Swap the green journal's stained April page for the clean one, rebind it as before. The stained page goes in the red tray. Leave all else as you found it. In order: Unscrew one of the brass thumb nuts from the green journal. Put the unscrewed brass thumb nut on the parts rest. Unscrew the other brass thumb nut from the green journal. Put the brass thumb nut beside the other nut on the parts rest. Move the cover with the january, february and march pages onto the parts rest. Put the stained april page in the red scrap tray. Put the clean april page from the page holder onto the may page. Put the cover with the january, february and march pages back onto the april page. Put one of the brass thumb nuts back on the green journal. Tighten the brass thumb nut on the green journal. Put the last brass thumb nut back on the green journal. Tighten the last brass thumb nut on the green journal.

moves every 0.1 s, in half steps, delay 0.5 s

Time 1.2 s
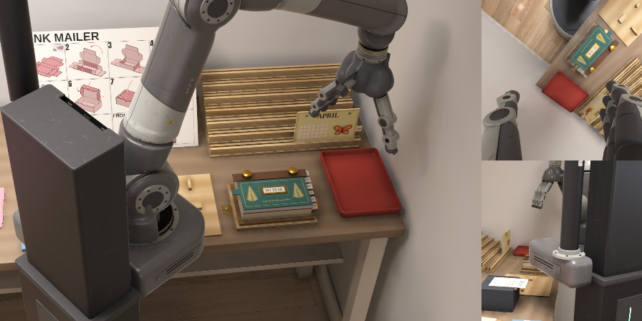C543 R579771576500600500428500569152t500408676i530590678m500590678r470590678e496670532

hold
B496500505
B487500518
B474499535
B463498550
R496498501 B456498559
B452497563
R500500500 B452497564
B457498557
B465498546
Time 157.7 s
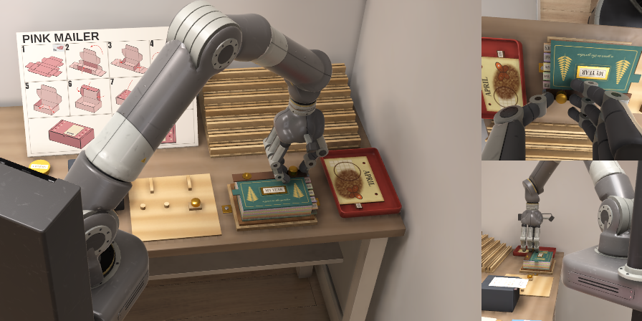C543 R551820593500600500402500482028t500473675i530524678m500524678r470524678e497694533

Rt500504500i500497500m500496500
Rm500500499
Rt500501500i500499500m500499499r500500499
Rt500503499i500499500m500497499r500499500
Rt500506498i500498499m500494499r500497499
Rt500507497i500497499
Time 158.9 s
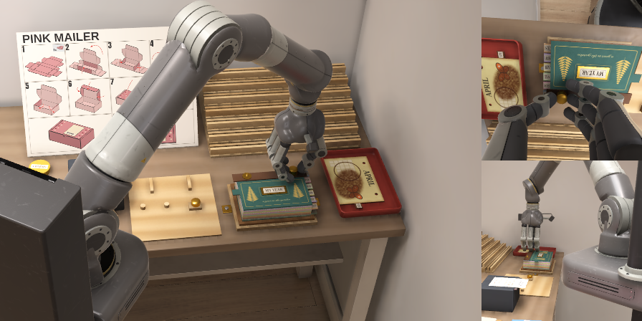C543 R551820593500600500401500484017t500479675i530515677m500520678r470515677e497694533

R500500500500610500500
R500500500500610500500
R500500500500612500500
R500500500500610500500e470506532
R500500500500610500500
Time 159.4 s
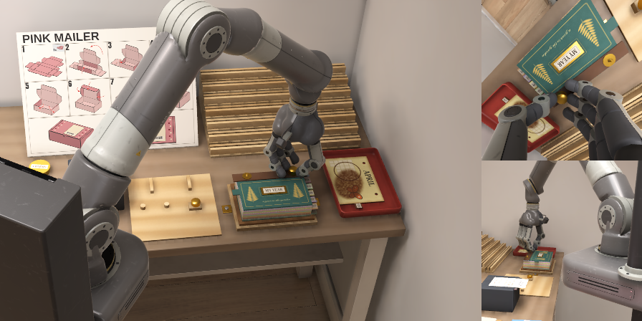C543 R551820593500600500431500572017t500479675i530514677m500520678r470514677e491694540

R500500500500612500500
R500500500500614500500
R500500500500616500500
R500500500498616500500
R500500500498616500500e465522537
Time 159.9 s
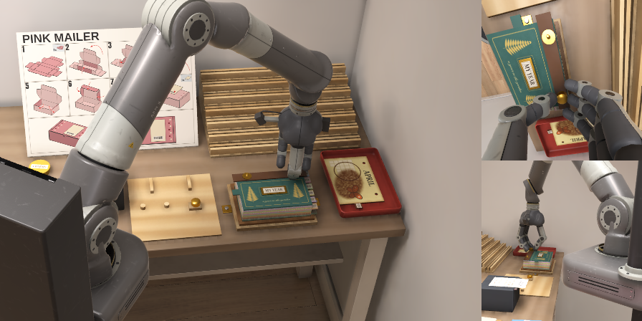C543 R551820593500600500530500595017t500480675i530513677m500520678r470513677e483695548

R500500500500616500500
R500500498500616500500
R500500498500616500500m500492498r500499500
R500500500498616500500
R500500500498616500500m500492497e464538541
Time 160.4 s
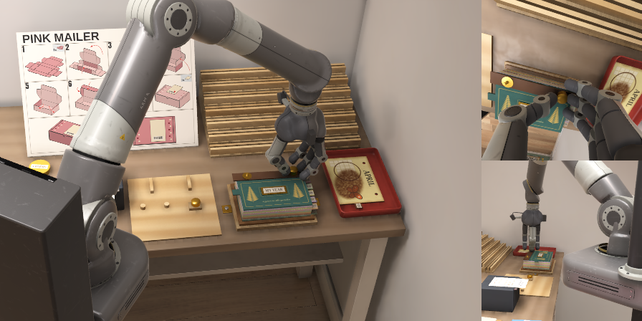C543 R551820593500600500599500515017t500480675i530513677m500520678r470513677e475699557

R500500500500616498500
R498500500500616498500
R498500500500616500500
R500500500500616500500
R500500500500594500500
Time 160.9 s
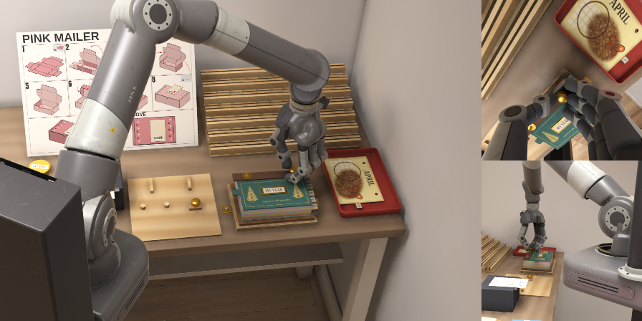C543 R551820593500600500556500417017t500480675i530513677m500520679r470513677e467708567

R500500500500546500500
R500500500500512500500
hold
hold
R500500500500492500500t500503499m500495499
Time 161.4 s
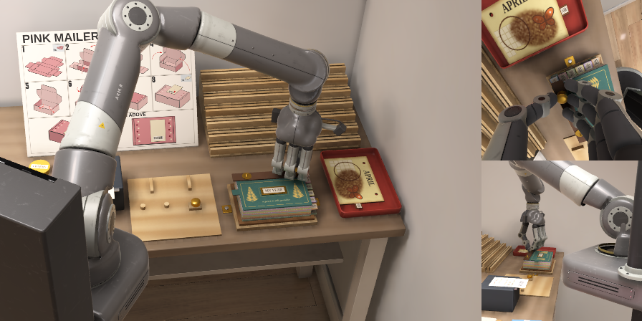C543 R551820593500600500456500410017t500480675i530513677m500520678r470513677e459719576

R500500500500486500500t500501500m500499500
R500500500500482500500t500499500i500502500m500501500r500502500
R500500500500470500500t500497500i500503500m500503500r500503500
R500500498500436500500t500496500i500505500m500504500r500505500e512478484
R500500498500404500500t500496500
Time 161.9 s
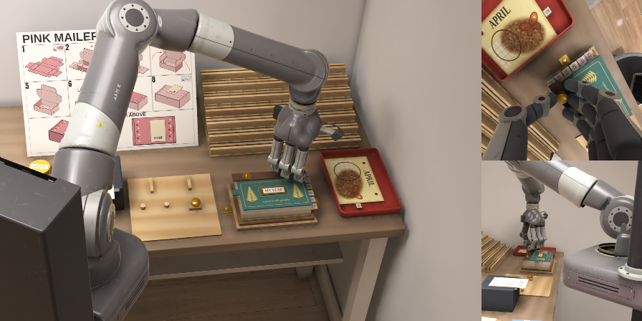C543 R551820593500600500453500412017t500480675i530513677m500520678r470513677e459719576

R500500498500390500500i500506501r500507501
R500498500500386500500i500506501r500506501
R500498500500386500500i500505501m500500499r500506501
R500500500500388500500t500499501
R500500500500388500500i500502501
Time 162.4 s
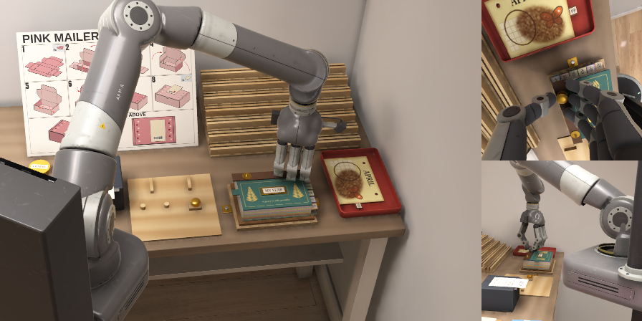C543 R551820593500600500501500400025t500476675i530517677m500524679r470517677e462714572

R500500500500388500500
R500500500500386500500i500501500e527478471
R500500498500388500500m500499500
R500500500500388500500
R500500500500388500500
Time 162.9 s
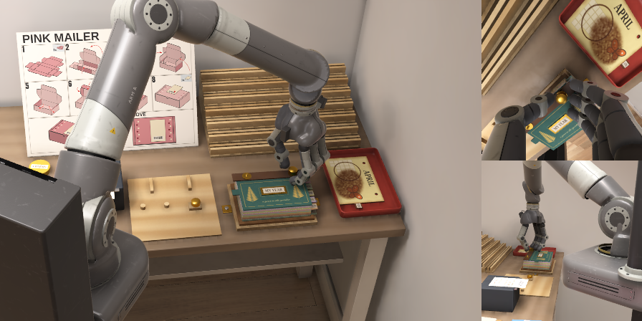C543 R551820593500600500589500455030t500473676i530523678m500526678r470523678e471703562

R500500500500388500500
R500500500500388500500
R500500498500386500500
R500500498500388500500
R500500500500388500500
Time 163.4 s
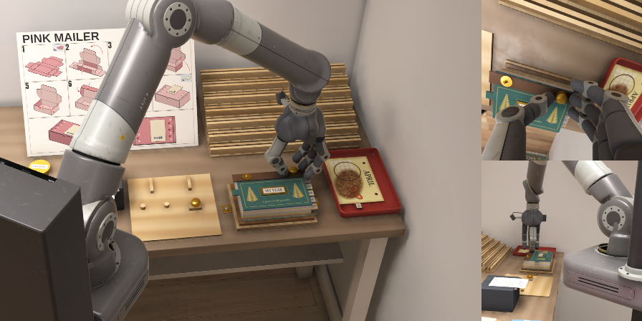C543 R551820593500600500581500559027t500474676i530524678m500524678r470524678e479697553

R500500500500388500500e521496478
R500500500500388500500
R498500500500388500500
R500500500500388500500
R500500500500388500500
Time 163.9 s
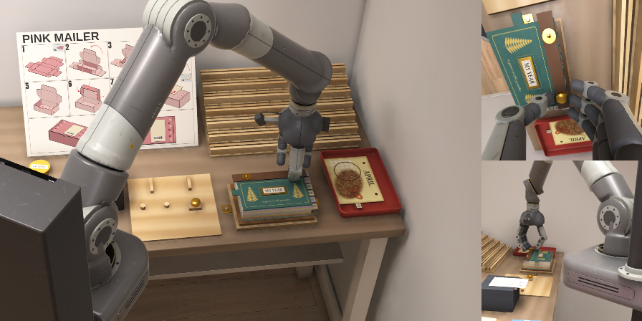C543 R551820593500600500485500599027t500474676i530524678m500524678r470524678e487694544

R500500500500388500500
R500500500500396500500
R500500500500434500500
hold
R500500500500498500500
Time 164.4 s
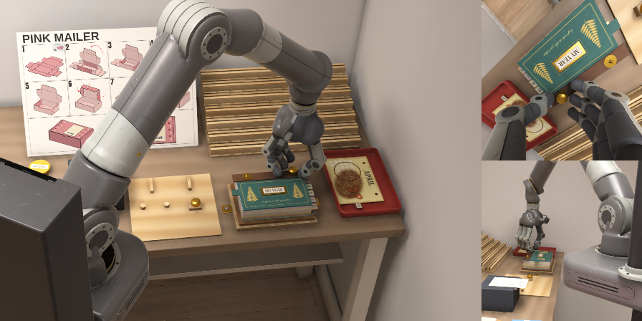C543 R551820593500600500406500533027t500474676i530524678m500524678r470524678e494693537

R500500500
Rt500504500i500497500m500497500r500497500
Rt500506500i500495500m500495500r500496500
Rr500496500
Rt500505500i500495500m500495500r500496500
